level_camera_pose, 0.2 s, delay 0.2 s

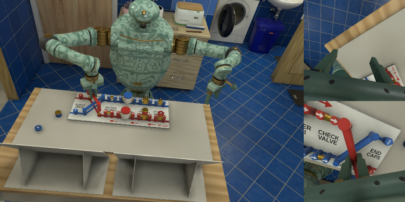R -223 928 997, 0 100 0, -85 0 -53, 14. L 424 871 984, 1 100 0, -73 1 -68, 79. Base. Camera 1045, 7 68 73, 99 -11 0
R444732499500600500415500447014 L606718496501600500427501432079 B500500500

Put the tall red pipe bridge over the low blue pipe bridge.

R444734500500600500414500448000
